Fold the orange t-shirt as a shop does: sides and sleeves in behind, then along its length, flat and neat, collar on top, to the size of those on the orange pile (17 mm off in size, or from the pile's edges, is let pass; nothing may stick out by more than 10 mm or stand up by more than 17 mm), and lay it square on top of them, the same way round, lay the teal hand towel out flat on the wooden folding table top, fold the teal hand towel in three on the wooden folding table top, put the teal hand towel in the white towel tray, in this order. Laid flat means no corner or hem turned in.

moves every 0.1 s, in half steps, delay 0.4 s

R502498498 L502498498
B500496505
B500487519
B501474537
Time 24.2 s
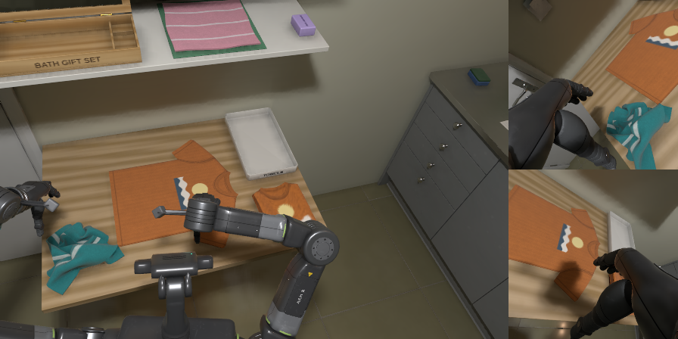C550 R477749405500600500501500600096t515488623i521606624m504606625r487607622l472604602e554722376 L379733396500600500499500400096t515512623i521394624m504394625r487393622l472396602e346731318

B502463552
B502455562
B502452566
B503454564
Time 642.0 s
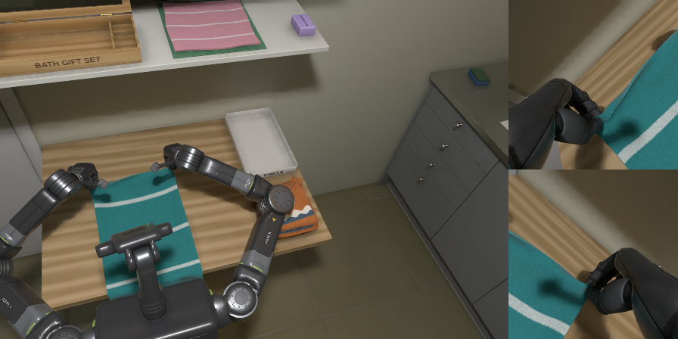C550 R446776475489599511456485589000t514545622i521558626m504555625r488550622l473552609e534762433 L385778452502599515505515401000t517455622i521441625m504445624r487447621l472446610e336771371

R489538543 L488534539498500498500
R487532542498502500500 L488530537498500498500
R488528539498502500500 L487526536
R490524537496502499500 L489524533498500500500
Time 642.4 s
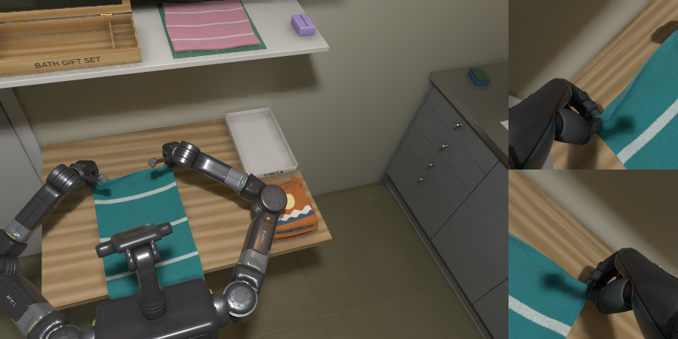C550 R443786486490599508458489590000t514545622i521558626m504555625r488550622l473552609e530766435 L382787462504599511505511401000t517455622i521441625m504445624r487447621l472446610e339775374

R491522533 L488520531498500498500
R490518531498502498500 L490516529496500499500
R492516530498502500500 L490514529
R494512528498502500500 L491512526498500500500
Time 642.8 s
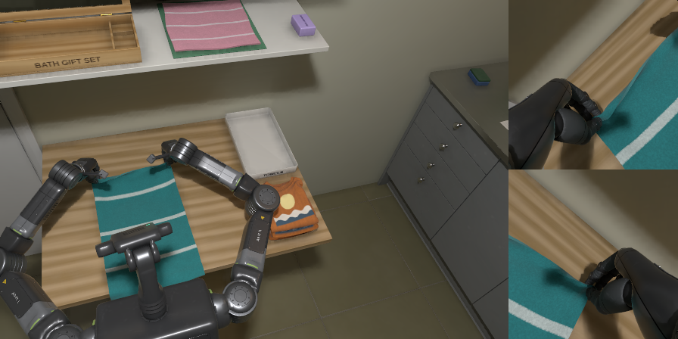C550 R440793495491599506459491591000t514545622i521558626m504555625r488550622l473552609e525768437 L379793470504599509505509401000t517455622i521441625m504445624r487447621l472446610e341778378

R493512526498502500500 L491512524498498500500
R493508524498502498500 L491510523
R494508522 L492508520498500498500
R496506517 L494506518
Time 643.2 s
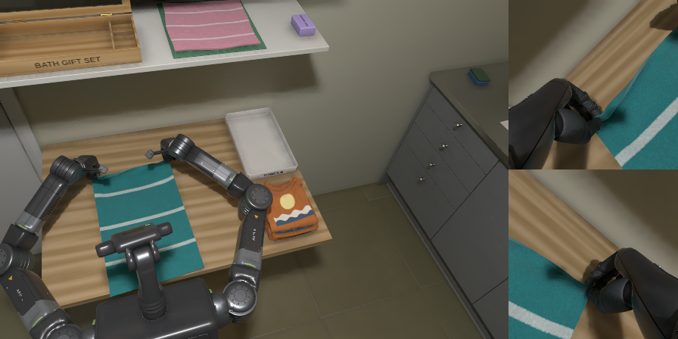C550 R438798501492600504460493591000t514545622i521558626m504555625r488550622l473552609e519770438 L377797476505600506505506400000t517455622i521441625m504445624r487447621l472446610e345779381

R495504515498502500500 L496504517
R497502513 L495502515498500500500
R498498509
L498498500
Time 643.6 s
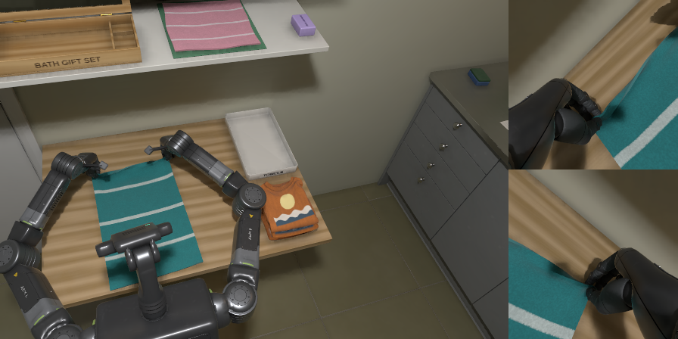C550 R437800506492600502461496592000t514545622i521558626m504555625r488550622l473552609e514770439 L375800481505600505505504400000t517455622i521441625m504445624r487447621l472446610e348779384

hold
hold
hold
Rt504521490i499482493r500501500l500501500 L500498500t501480491i499516494l500499500
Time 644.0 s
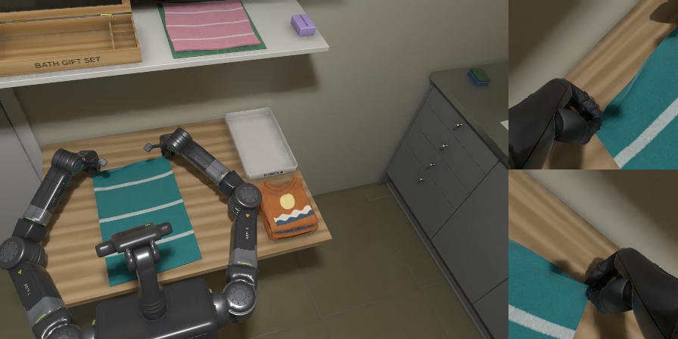C550 R436801509492600500461497592000t514545622i521558626m504555625r488550622l473552609e511770439 L375801484506600503505503400000t517455622i521441625m504445624r487447621l472446610e351778386

R500500500t502509497i499489496m501498499r500504500l499504500 L500498502t500492497i500509497m500501500r500497500l500496500
Rt501495501i499498498m500502500r500507500l500506500 Lt499506501i500502499m500497501r500494500l500495500
R498500500t500491502i498500499m500503500r500507500l500507500 L502498502t498510502i500500499m500496501r500494500l500494500
R498498500t500487502i499502499m500505500r500507500l500507500 L502498502t498513502i500497499m500494501r500494500l500494500
R498496500t500490502i499502500m500503500 L503498503t498511502i500497500m500496501
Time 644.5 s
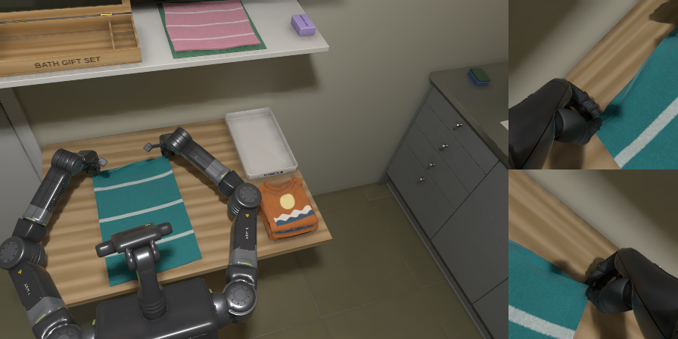C550 R436801509492600501461496592000t515545622i522558626m504555625r488550622l473552609e511770439 L374801484506600503505503400000t517455622i521441626m504445624r487447621l472446610e351778386

R498496500t500494501i500504500m500504500r500505500l500505500 Li500496501m500496501r500496500l500496500
R500496500t500498500 L502496502t500503500m500497500r500497500l500496500
R500498502t500498500i500504500m500504500r500504500l500505500 L501496504t500502500i500496500m500496500r500495500l500495500
R498498502t500499500i500502500m500502500l500502500 L499496504t501500500i500498500m500499500r500498500l500498500
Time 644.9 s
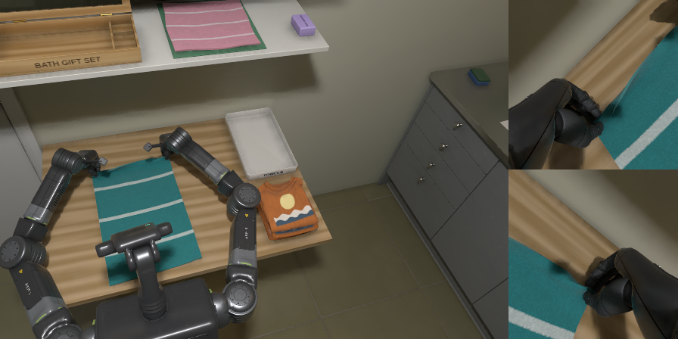C550 R435802510492600501461496592008t515536624i521559625m504559625r488558622l472560609e510770439 L374801485506600503505503400009t515464624i521441625m504440625r487440621l472439609e351778387

R498498502t500496500i500505500m500505500r500505500l500505500 L499498504t500504500i500495500m500495500r500495500l501495500
R498496502502502500500t500498500i500502500m500502500r500502500l500502500 L499498504t500502500i500498500m500498500r500498500l501498500
R500496502t500494500i500505500m500505500r500505500l500505500 L501496504t500506500i500494500m500494500r500494500l500494500
R498496502502502502500t500498500i500502500m500502500r500502500l500502500 L501496504t500502500i500499500m500499500r500499500l500499500
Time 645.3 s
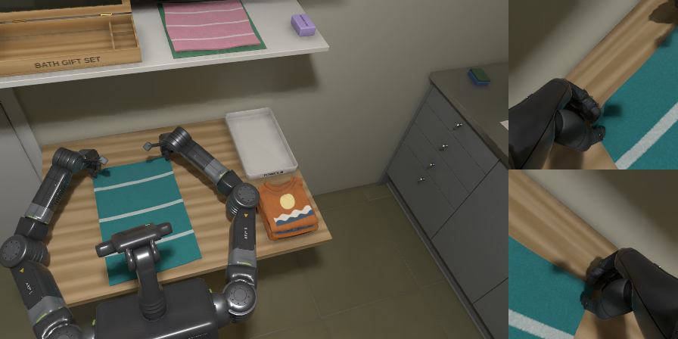C550 R435801510492600501461496592018t515530625i521563625m504563625r488563622l472565609e509770439 L375801486506600503505503400020t515471625i521436626m504436625r487435621l472433610e352778387

R498496502502502502500t500495500i500505500m500505500r500505500l500505500 L501494504502498500500t500505500i500495500m500495500r500495500l500495500
R500494502t500498500i500502500m500502500r500502500l500502500 L501494506504498499500t500501500i500499500m500499500r500499500l500499500
R500490502504502501500t500496500i500504500m500503500r500503500l500504500 L499490506504498501500t500504500i500496500m500497500r500497500l500497500
R500486502t500498500i500502500l500502500 L501488504506498501500t500502500i500499500
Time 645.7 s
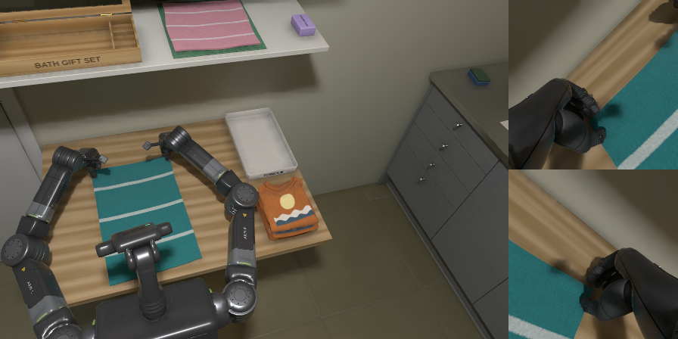C550 R435801511493600501462496592025t515527625i521567625m504567625r488568622l472570609e508770439 L374801487506600503505503400028t515474625i521432625m504432625r487431621l473429610e353778388

R500482500507502503500t500497500i500503500m500503500r500502500l500503500 L501482504506496501500t500502500i500498500m500498500r500498500l500498500
R500478500r500502500 L500480502506496499500
R500476498505502503500 L500476502506496499500
R500476498504502501500 L500476500506496501500e500488500
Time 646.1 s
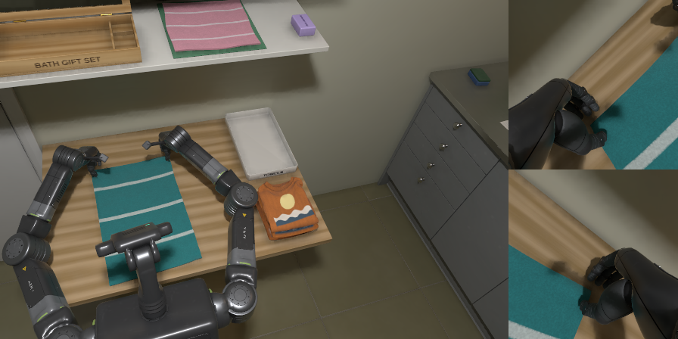C550 R434801512492600503463494593034t515523625i521571625m504571625r488572622l472574609e508770439 L374801489506600505506505400035t515478625i521428626m504428625r487428622l472426610e354777389

R499476496504500501500 L500474498506496501500
R499474494504500501500 L500472498506496501500
R497470495504500501500 L500470498506496501500
R495468495504502501500 L500468498506496501500
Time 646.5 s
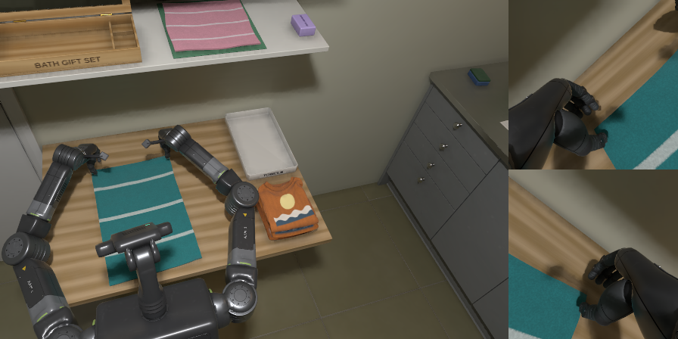C550 R434798513491599506464491593039t515520625i521574625m504574625r488574622l472576609e508769439 L374798490506599508508508401038t515480625i521426626m504426626r487426622l472424610e354776389

R492464493505502503500 L499464496
R494464491505502503500 L499464496504498501500
R494460491506500501500 L499460496506496501500
R494462491504500501500 L501462496506496501500
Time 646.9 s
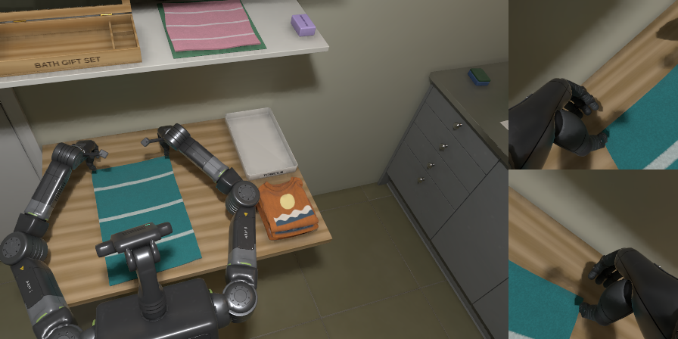C550 R434793513490599509465488593039t515520625i521574625m504574625r488574622l472576609e509767438 L374793490505599513511513401038t515480625i521426626m504426626r487426622l472424610e353774388

R494474493 L499472496
hold
hold
hold
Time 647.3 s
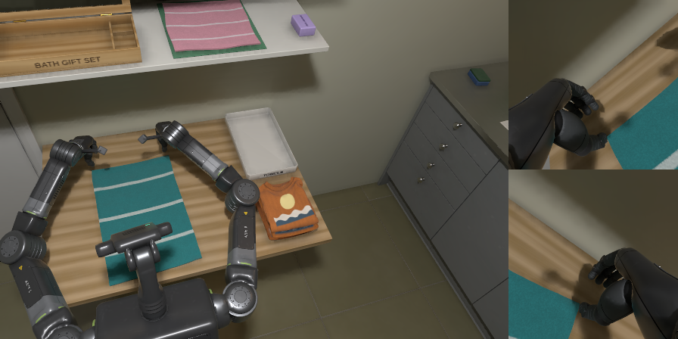C550 R432786512488599513466484593039t515520625i521574625m504574625r488574622l472577609e508764438 L374786490505598517513516402038t515480625i521426626m504426626r487426622l472424610e353772388

hold
hold
hold
L502498498
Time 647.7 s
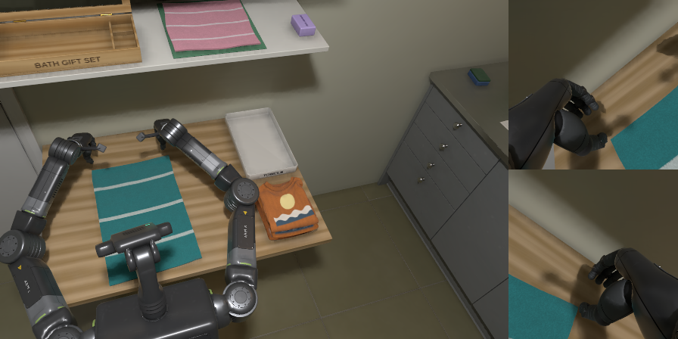C550 R431783512488598513466483593039t515520625i521574625m504574625r488574622l472577609e508762438 L373783490504598518514518403038t515480625i521426626m504426626r487426622l472424610e353770388

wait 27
R504504499498502498500t500501500i500499500m500499500r500499500l500499500 L499504496498498500500t500499500i500501500m500501500r500502500l500501500
R504512499495502497500 L497512497496494499500
R506522501493502497500 L495520497492492500500
R507526503493502495500t500501500i500499500m500499500r500499500l500499500 L493524497490490500500t500498500i500501500l500501500
R507530503491502496500t501505499i500499500r500499500 L493528497490490500500t500499500i500501500m500501500
R504530501489502494500t500501500i500499500m500498500r500499500l500499500 L495530497489488498500i500501500
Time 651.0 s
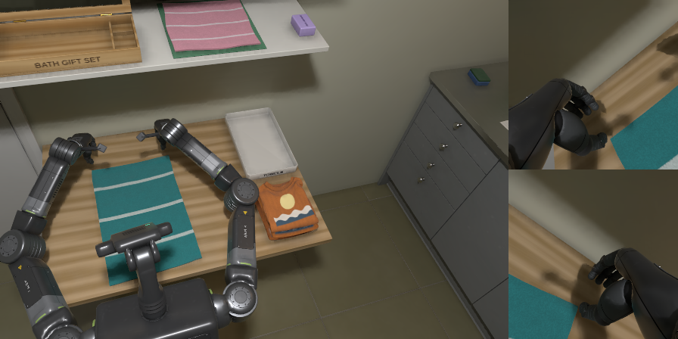C550 R432784512489599512467484593038t515520625i521574625m504574625r488574622l472576609e508762438 L373783490504598517515517402038t515479625i521427626m504427625r487427622l472424610e353770388

R504534501489504496500t500504499i500499500m500499500r500499500 L495534497487488499500
R502534502491504496500t500499500 L498534498487488499500
R502536500493502497500 L500536498489490498500
R500534498495500497500 L502534498494492499500e510508506
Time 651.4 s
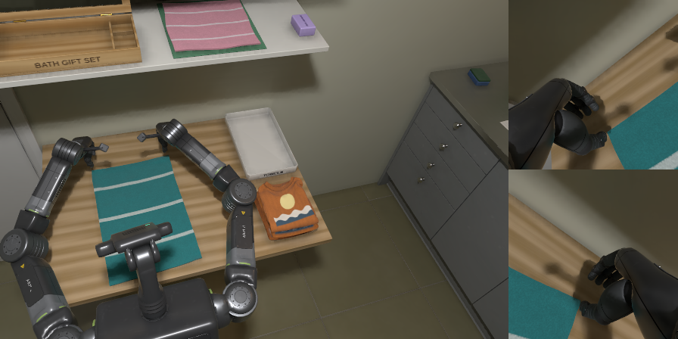C550 R433789512491599507467491594034t515523624i521572625m504573625r488573622l472575609e506764438 L372789490504599511521510403035t515478625i521428626m504428625r487428621l472425610e354771389

R502532498495500497500 L500534498496494499500e505508503
R502528498 L500528498498494498500
R502524498498502498500 L500526498498496498500
R502518498498502500500 L502520498498496500500
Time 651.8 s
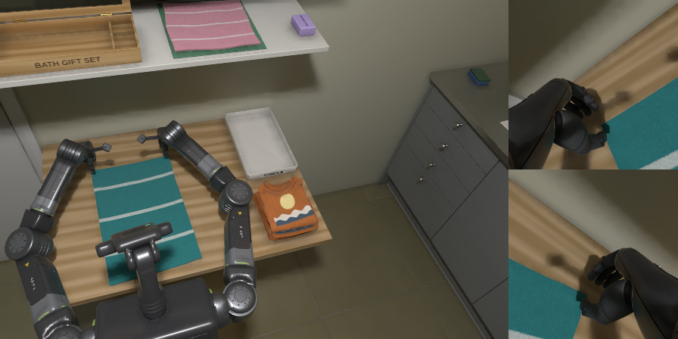C550 R433797513494600501469497595034t515523624i521572625m504572625r488572622l472575609e503766438 L371796489505600504528502404035t515478625i521428625m504428625r487428621l472425610e357773391

R502510498 L502512498498498500500
hold
hold
hold
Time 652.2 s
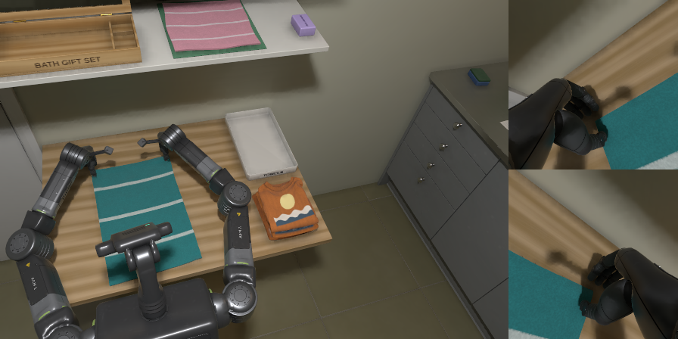C550 R433802513495600499470500595034t515523624i521572625m504572625r488572622l472575609e502768438 L371802489505600502532500405035t515478625i521428625m504428625r487428621l472425610e357774391

R500500498 L502500498
R500502498 L502502498
R499506496 L502504498
R501506496 L500504498
R502506498 L500506498
R502504498 L500506498
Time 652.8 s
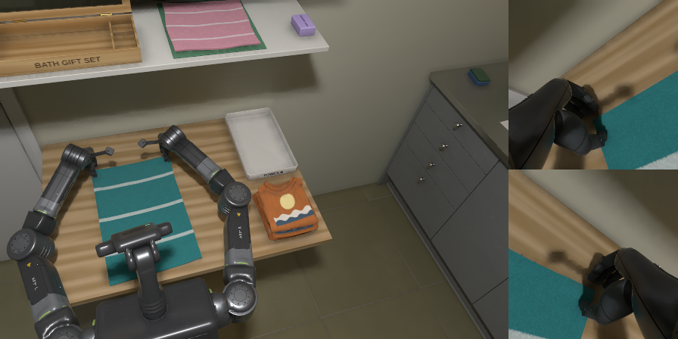C550 R433803513495600498470500595034t515523624i521572625m504572625r488572622l472575609e502769438 L371804489505600501532499405035t515478625i521428625m504428625r487428621l472425610e357775391

R502504498498500500500 L502506498
R502504498 L501504496
R502496498500500500500t500499500 L502498498
L500496498t501500500
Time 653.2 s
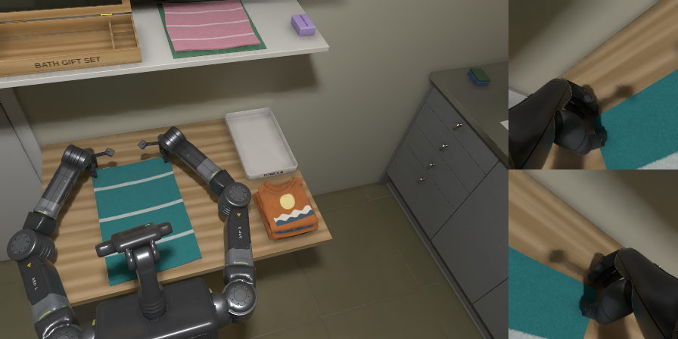C550 R433805513495600498470500595034t515523624i521572625m504572625r488572622l472575609e503770438 L371805490505600501532499405035t515478625i521428625m504428625r487428621l472425610e357776391

R500496498 Lt501501500
Rt500499501
hold
Rt500499501
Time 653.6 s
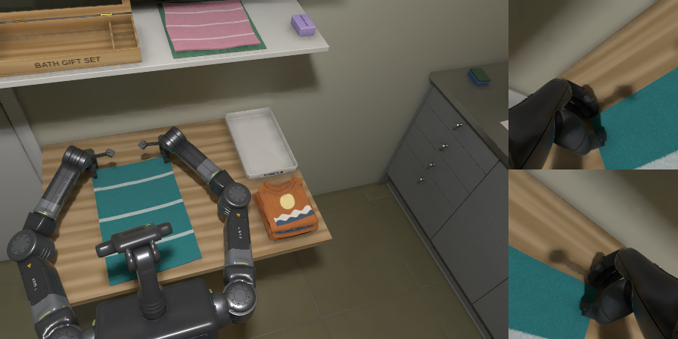C550 R433806513495600497470501595034t515523624i521572625m504572625r488572622l472575609e502770438 L372806489505600501532499405034t515477624i521428625m504428625r487428621l472425610e357776391

L502500498
R502500498
R502502498t500499500 L502502498
R502504498 L502504498
R501504496t500502499i500501500r500498500l501497500 Lt500499500i500501500m500501500r500504500l500503500
R501504496t500507499i500498500m500499500r500495500l501494500 L501504496t500494499i500504499m500502499r500506500l500507500
R503504495t500503500i500497500m500497500r500497500l500497500 Lt500497500i500503500m500504500r500502500l500502500
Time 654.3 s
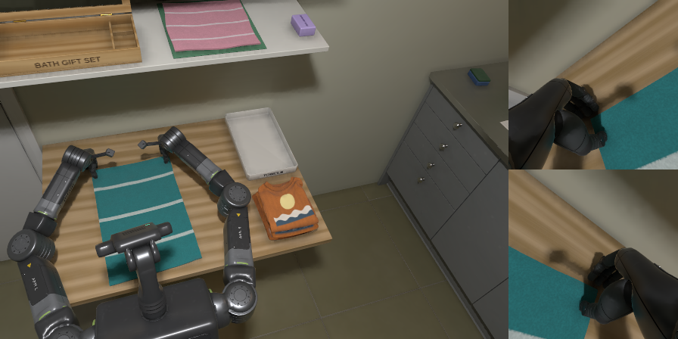C550 R433806513495600498470501595035t515522625i521572625m504572625r488572622l472575609e502770438 L371805489505600501532499405035t515478624i521428625m504428625r487428621l472425610e357776391

R503504495t501506499m500499500r500497500l500497500 L501504496t501494499i500503499m500502499r500504500l500504500
Rt500499500i500501500r500499500l500499500 L501504496t502484496i500508498m500504499l500503500
R501504496500500498500t500499500i500499500m500499500r500498500l500498500 L501504496t503473491i499514496m501507498r500504500l500504500
R501504496t501511498i500494499m500496499r500497500l500497500 L501504496t503474490i499513496m501507498
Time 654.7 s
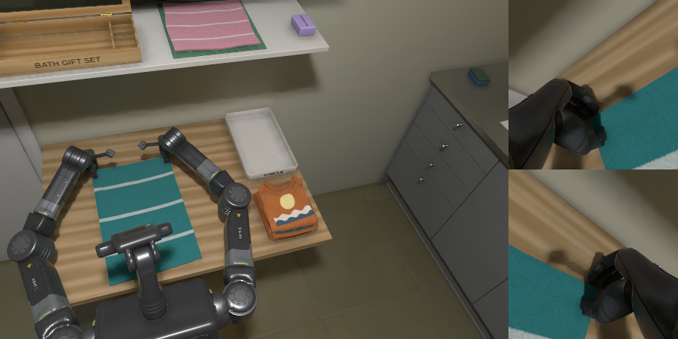C550 R433806512495600498470501595031t515525624i521571625m504571625r488569622l473571609e502770438 L372806489505600501532499405031t515476624i521431625m504430625r487432622l472430610e357776391

R503504493t502522493i500488497m500493498 L501502494500500500500t502483493i500510497m500506498r500503500l500503500
Rt503529489i499485495m500492497 Li500509498m500505499r500503500l500504499
R503504495t502522491i499488496m501493498r500497500l500497500 L503502493t501489496i500510498m500504500r500504500
R503500493t502513495 L503502493t501488496i499511497m500504500l501503500
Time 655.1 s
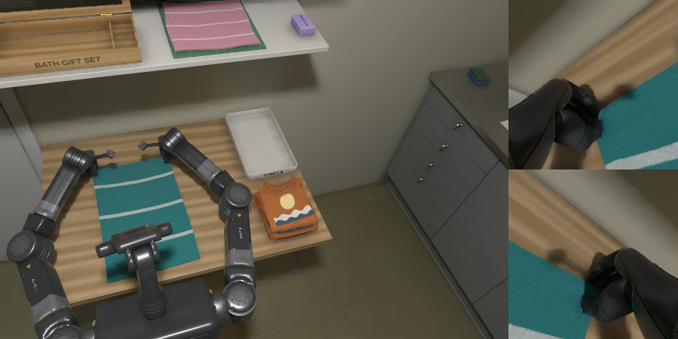C550 R433806512496600497470501595027t515527624i521569625m504569625r488567622l472569609e503771439 L372806489505600501532499405004t517457619i520440623m504436623r487435622l472433610e356777391

R503500493t502513495i500490498m500497500r500497500l500497500 L503504493i500512496m500505499r500503500l500503500
R503502493t502514494i500488497m500496500r500497500l500497500 L503506493t501487494i500513496m500505499r500503500l500504500
R501504494t502514493i500487496m500495499r500497500l500497500 L503506493t501488495r500503500
R503506493t502515493i500486496m500495499r500497500l500497500 L503506493t501486493i499515495m500505498
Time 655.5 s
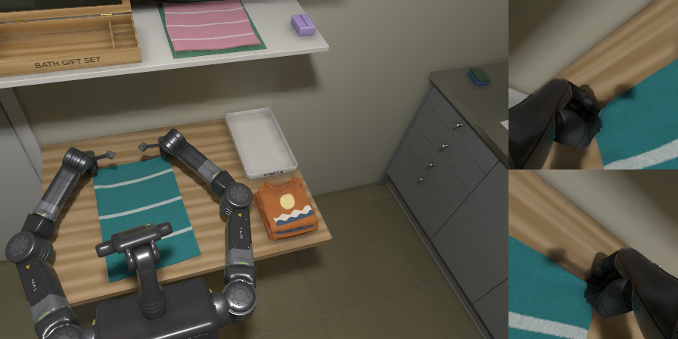C550 R434807511496600498470501595001t516545619i520561623m504561623r488563622l472565609e504771439 L372807488505600501532500405000t517455619i521440624m504440623r487439622l472437609e356777390

R503506493t502516493m500495499r500497500 L503506493t501485493r500502500l500502500
R503508493l500498500 L503508493t501484493i499516495m500505499
R503508493t502517492i499485495m500494498r500498500l500498500 L503508493r500502500
R502508491i499484495r500498500l500498500 L503508493t501484492i499517494l501501500
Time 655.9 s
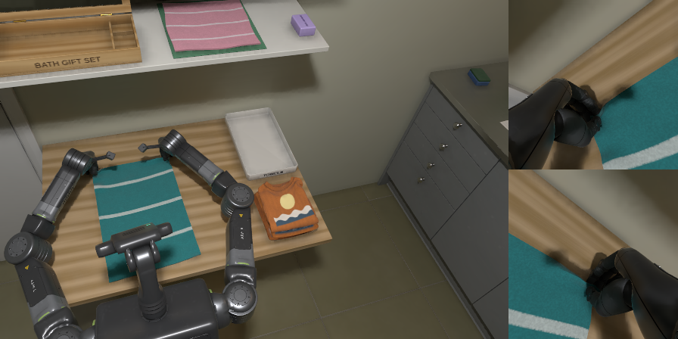C550 R434807510496600498470501595000t516546620i521561624m504560623r488560622l472562609e505771439 L372806487505600502532500405000t517454620i521440624m504443623r487443622l472441609e355778389

Rt502517491 L503508493t501482491i498518493m501506497r500502500l501502500
Rt502518491i499483494m501494498l500498500 L503508493r500502500
R501508494r500499500 Lm500505498
hold
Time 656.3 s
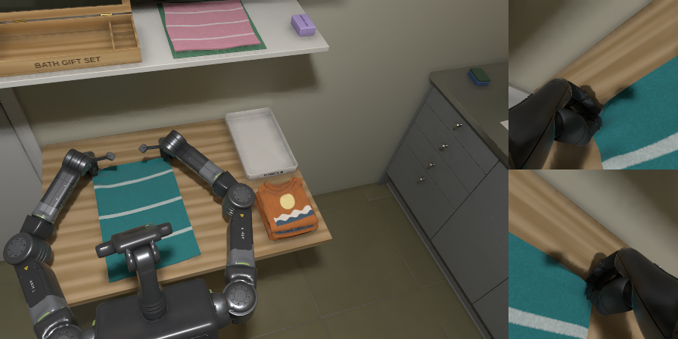C550 R434807510495600498470500595000t517546620i522561625m504558624r488557622l472559609e506771439 L372806487505600502533500405000t517453620i522440625m504444624r487445622l472443609e354778389

Rt501519491i498483494m500494498r500499500 Li500519493
Lm501506498
Rr500499500l501499500 Ll500501500
R501508496t501520490i498482493m500493497r500499500 L501508496r500501500
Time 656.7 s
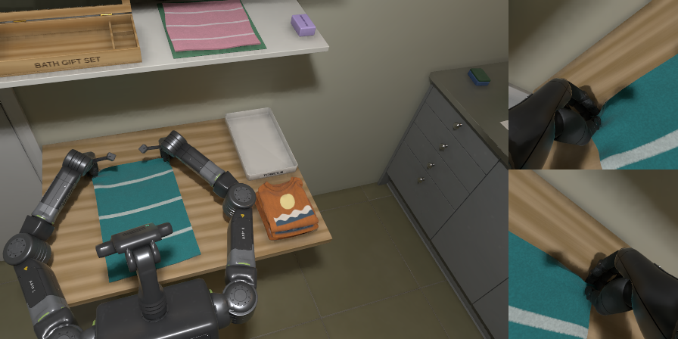C550 R434807509495600499470500595000t517546621i522560625m505557624r488555622l472557609e506771439 L373806486505600502532500405000t517453620i520440625m504445624r487447622l473445609e354778389

Li499519493
Lt501481490
hold
Lm500506497
Li499519493
Ll500501500
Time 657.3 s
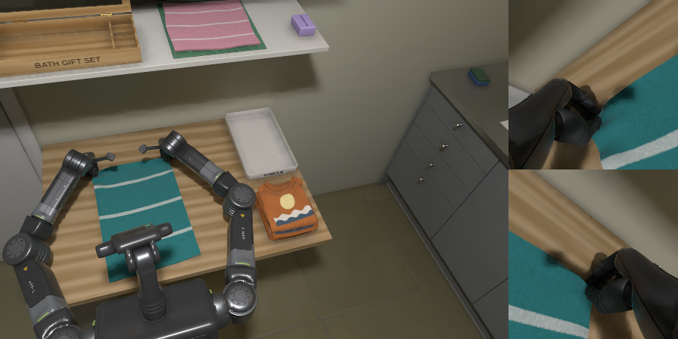C550 R434806509495600498469500595000t516546621i521561625m504557624r488554622l473556609e506771439 L373806486505600502532500405000t517454621i521440626m504445624r487448622l473446609e354778389

hold
Lt501480490r500501500
hold
hold
Li498519492
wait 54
R503500495 L503500495
R505494495498498500500 L505494493
R505484493 L505484493
R506476490 L506474490
R506468489500498500500r500499500 L506468489
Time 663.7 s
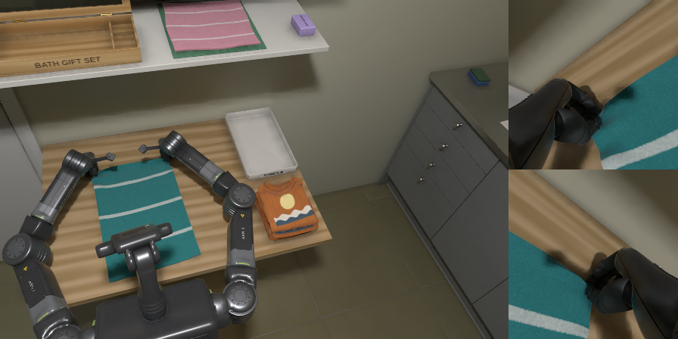C550 R434806509495600498469500595000t516546621i521561625m504557624r488554622l473556609e506771439 L373806486505600502532500405000t518454621i522440626m504446624r487449622l473447609e354778389

R506468489 L505468487
R505470487500498500500 L505470485
R505474485 L507472484
R506472482502498502500 L508474482
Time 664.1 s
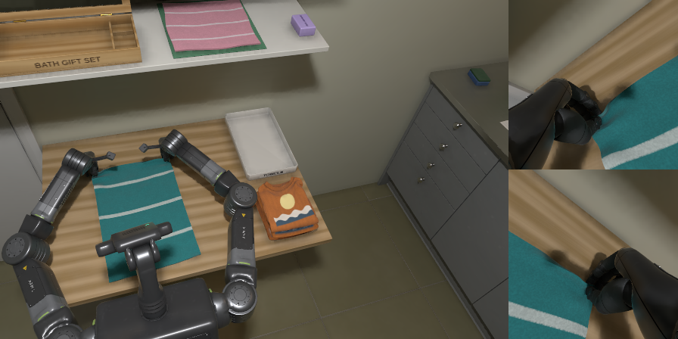C550 R435804508495600497469501595000t516546621i520561625m504557624r488554622l473556609e508770439 L373804485505600501532499405000t518454621i522440626m504446624r487449622l473447609e354777389

R508472482 L508474480502498502500
R510474479502498502500 L509474476
R509476476502498502500 L509476474504498501500
R509478476 L511478473
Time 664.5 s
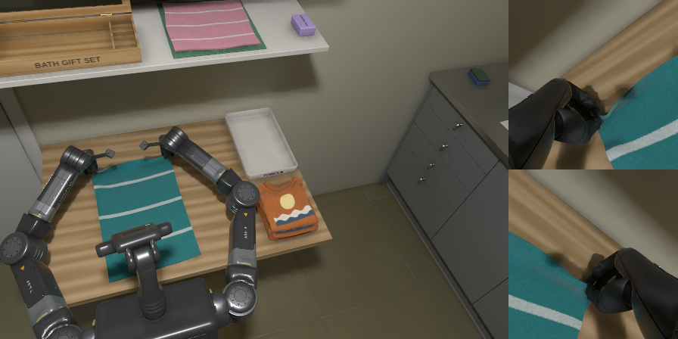C550 R436799506495600498468501595000t516546621i520561625m504557624r488553622l473556609e509767438 L374798483505600501532499405000t518454621i522440626m504446624r487449622l473447609e353775388

R511478475502500500500 L509480474502500502500
R509480476502500500500 L511480475502500502500
R509484476502500502500 L509484476
R507488478502498502500 L507486478
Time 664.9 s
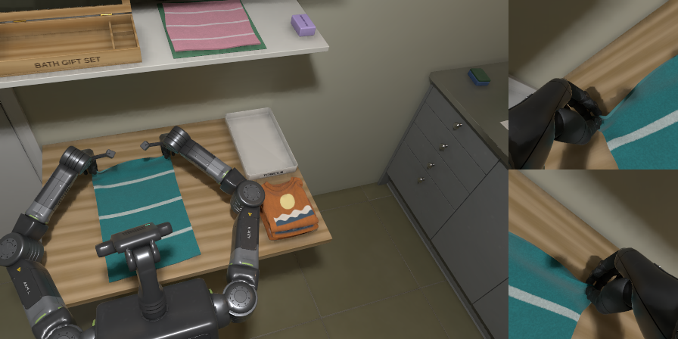C550 R437794502494600499466499594000t516546621i520561625m504557624r488553622l473556609e514766438 L376794479504600503533501406000t518454621i522440626m504446624r487449622l473447609e350773386

R506490482 L506490480502500500500
R504492489 L505494487
R503496493 L503498493
Le502494502
